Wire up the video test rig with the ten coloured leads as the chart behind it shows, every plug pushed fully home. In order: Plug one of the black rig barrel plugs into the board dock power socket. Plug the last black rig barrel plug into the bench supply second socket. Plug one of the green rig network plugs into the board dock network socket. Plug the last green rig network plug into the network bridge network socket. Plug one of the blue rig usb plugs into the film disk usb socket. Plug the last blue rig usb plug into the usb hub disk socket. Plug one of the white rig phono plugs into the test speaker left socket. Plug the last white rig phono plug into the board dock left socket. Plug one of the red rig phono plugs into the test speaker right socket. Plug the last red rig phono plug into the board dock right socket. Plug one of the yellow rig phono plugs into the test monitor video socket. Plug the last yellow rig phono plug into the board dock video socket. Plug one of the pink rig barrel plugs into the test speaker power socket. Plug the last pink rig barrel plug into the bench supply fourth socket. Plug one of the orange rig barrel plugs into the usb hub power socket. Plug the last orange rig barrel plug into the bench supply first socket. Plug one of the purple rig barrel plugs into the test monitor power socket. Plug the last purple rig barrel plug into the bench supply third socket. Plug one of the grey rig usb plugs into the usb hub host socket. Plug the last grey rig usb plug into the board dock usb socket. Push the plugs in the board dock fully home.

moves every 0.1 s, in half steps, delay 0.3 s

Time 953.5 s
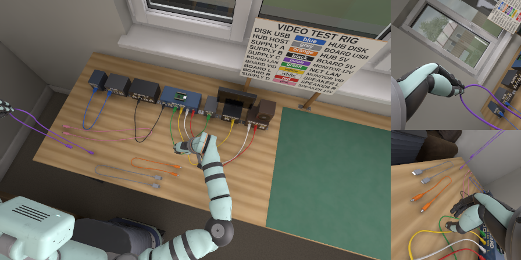C568 R484736319502600506403500524020t513523604i520556605m506556606e516689240 L358652327516580558454558433000t513466605i520462604m506460606e290683298

L555550481488500503500
L555550481489500502500
L553550479489502502500
L553550479488502503500
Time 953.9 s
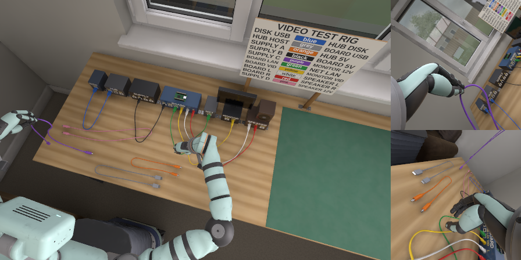C568 R484736318502600506403500524020t513523604i520556605m506556606e516689241 L370664323513585551452551428000t513466605i520462604m506460606e295682301

L553550479488500503500e548506526
L555550481489500502500e551510527
L555552481489500502500
L555552481488502503500
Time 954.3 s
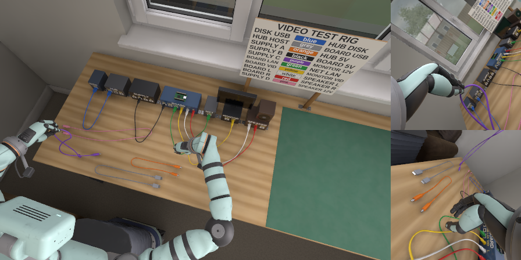C568 R484736318502600506403500524020t513523604i520556605m506556606e516689240 L382676319511589544451544424000t513466605i520462604m506460606e303680305

L553548479489502502500
L552550481489500502500
L552550481489500502500
L552550481489500502500e561528517
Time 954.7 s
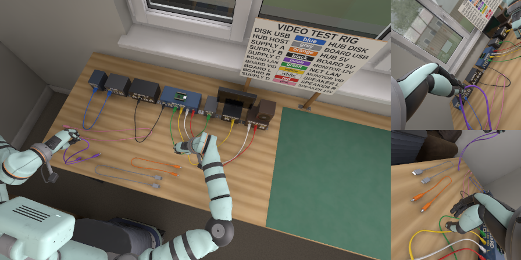C568 R484736319502600506403500524020t513523604i520556605m506556606e516689241 L395689316509593537450536421000t513466605i520462604m506460606e314680309

L555550481488502503500e560532516
L553550482488502503500e557530511
L552550481488500500500e556534509
L552552481488500500500e557538506
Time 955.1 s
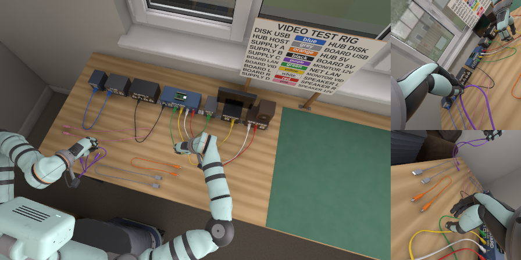C568 R484736318502600506403500524020t513523604i520556605m506556606e516689240 L407701312507596528449528418000t513466605i520462604m506460606e327683313

L548552483489500502500e553540504
L542550484492500503500m498506497
L535546487494502502500
L528544489493502500500
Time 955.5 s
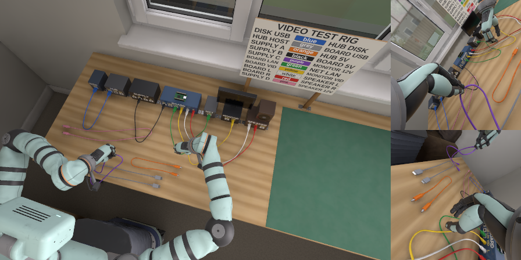C568 R484736318501600506403500524020t513523604i520556605m506556606e516689240 L419713308505598519449519416000t513466605i520462604m506460606e340689314

L525546491493500500500
L525546491493500500500
L524546489494500502500e523548495
L524546489494500502500e524550494
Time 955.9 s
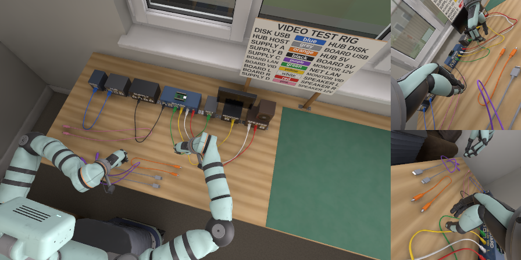C568 R484736318502600506403500524020t513523604i520556605m506556606e516689240 L427724306503599514449514415000t512464605i520461604m505462605e348697314

L525546491493500500500t500499500i500498501m501496501
L523546492493500500500
L523544492494500502500m500496500
L524546489496500501500
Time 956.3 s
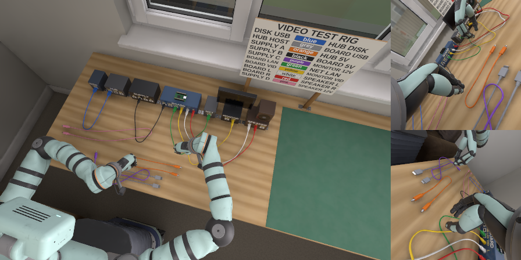C568 R484736318501600506403500524020t513523604i520556605m506556606e516689240 L433736304502600509449508415000t513464605i520460605m505462605e353706312

L524548489496500501500m500499500
L525544491494502502500t500498499
L521540491493502500500
L516534492494500499500t500498499
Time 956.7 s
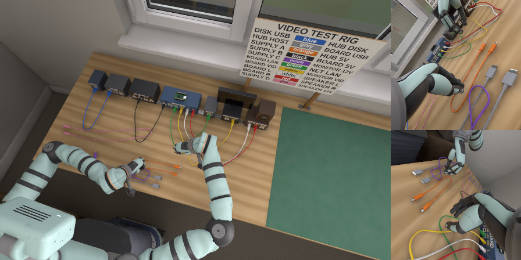C568 R484736318501600506403500524020t513523604i520556605m506556606e516689240 L439747302501600504449504414000t513464605i520458605m505459605e358713310

L508518495
Lt500493498i499505499m500507499
L499498498t501490496i498506498m499508498
Lm499507498
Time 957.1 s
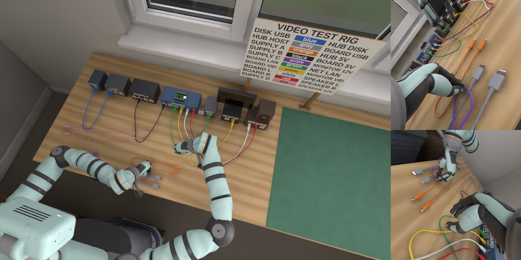C568 R484736318501600506403500524020t513523604i520556605m506556606e516689240 L443754301500600500448500414000t512464605i520458605m505459605e361718308

hold
hold
hold
Lt501494498i499503499m500502498
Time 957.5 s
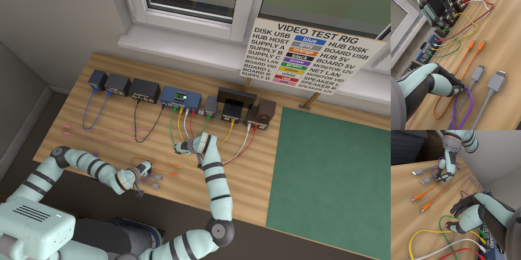C568 R484736318501600506403500524020t513523604i520556605m506556606e516689240 L443754301500600500448500414000t513463604i520459605m505462605e361719308

Lt500502500i500496501m501494500
Lt500511500i501490500m501483502
Lt500514500i501488500m501485501
Lt499516501i501489500m501483501
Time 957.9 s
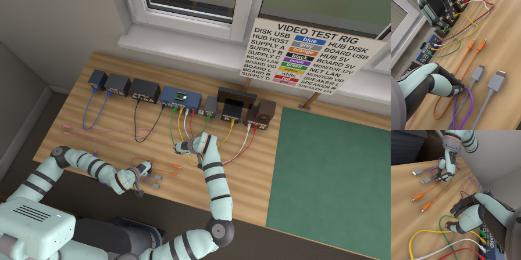C568 R484736318501600506403500524020t513523604i520556605m506556606e516689240 L443754301500600500448500415000t513463604i520458605m505462605e361719308

Lt499509500i500492499m499486500
L497498499t500503500m499488500
hold
L497488499i499500500
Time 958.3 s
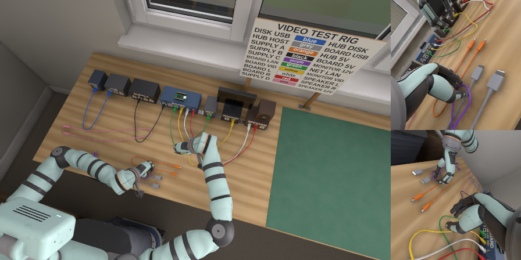C568 R484736318501600506403500524020t513523604i520556605m506556606e516689240 L443755301500600500448500414019t513477604i521446606m506446604e361719308

L499474498m500497501
L499472498m500502501
Lm500505501
L496494498m500506500
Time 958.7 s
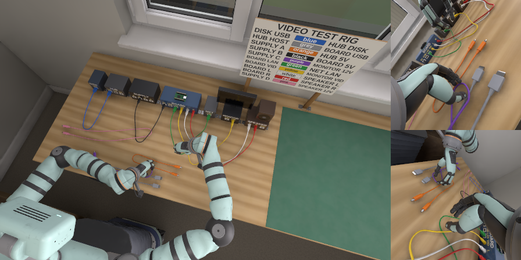C568 R484736318501600506403500524020t513523604i520556605m506556606e516689240 L443752301500600500448500414023t513477604i520444605m505438604e361717308

hold
hold
L499482498t500507500i500493500m500494500
L499468498t500513500i500487500m500488500
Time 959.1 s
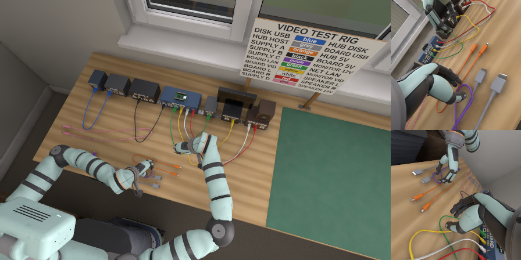C568 R484736318501600506403500524020t513523604i520556605m506556606e516689240 L443751301500600500448500414021t513477604i520445605m505444605e361716308

L497462499t500517500i500483500m500483500
L496462498t500516500i500485500m500484500
L498464497
L499468498
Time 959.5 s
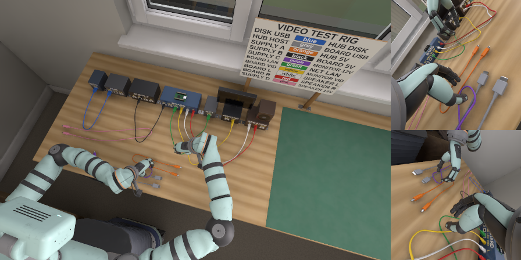C568 R484736318501600506403500524020t513523604i520556605m506556606e516689240 L443746301500600500448500414042t513488604i520433605m505433605e362713309

L497478499
hold
hold
hold
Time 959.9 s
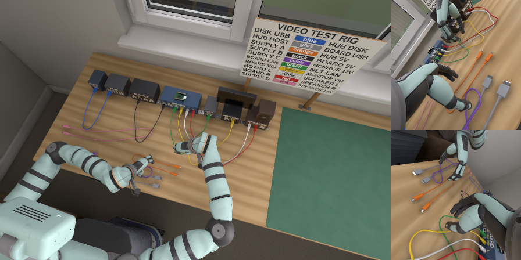C568 R484736318501600506403500524020t513523604i520556605m506556606e516689240 L443740301500600500448500414062t513498604i520424605m505423605e362708309

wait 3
R516494492 L495496518500494500500t500493500i500506500m500506500
R541492485 L491496542500486500500t500487500i500511500m500511500
R563490480 L489498564500480500500t500487500i500512500m500512500e488510503
R577488476 L487498583500476500500t500488500i500512500m500512500e488512503
R582486472 L484498599500470500500t500490500i500511500m500512500
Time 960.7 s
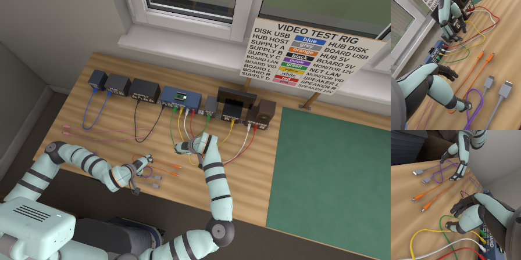C568 R487735317501600506403500524020t513523604i520556605m506556606e516689239 L443740304500600500451500413057t513495604i520427605m505426605e361708310

R579486475 L483498609502468499500t500492500i500505500m500505500
R562488478 L482500615503466501500t500498500i500505500m500505500
R542490484 L481502613503466501500t500497500
R521494491 L483502602502470499500t500499500
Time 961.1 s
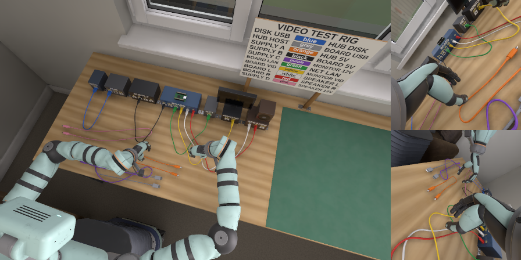C568 R505733313501600506403499524020t513523604i520556605m506556606e518688235 L440740324500600499470499405028t513481604i520441605m505441605e359708310

R505496497 L485502586503474498500t500493499i500504499m500504499
L488502565503480498500t499500500i500501500m500501500
R496496498 L491500544502486499500t499500500i500499500
L495498522503492501500
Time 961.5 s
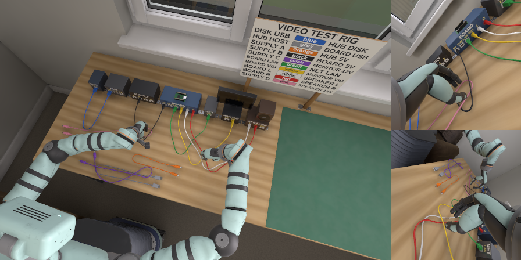C568 R513732310501600506403500524020t513523604i520556605m506556606e518687234 L436741348500600499493499400021t513478604i520445605m505444605e362707309

hold
hold
hold
hold
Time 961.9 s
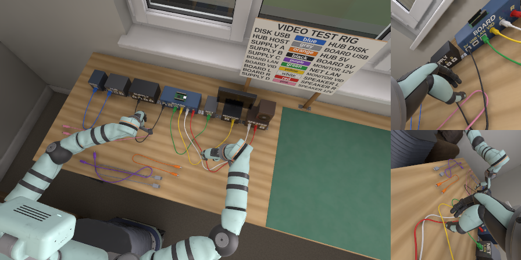C568 R513732310501600506403500524020t513523604i520556605m506556606e518687234 L435742357499600499502499400020t512477604i520445605m505445605e365706309

hold
L496496498
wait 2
L498512497t500498500i500503500m500502500
L498528494t501497500i500501500m500501500
L497536492t501493498i500503499m500503499
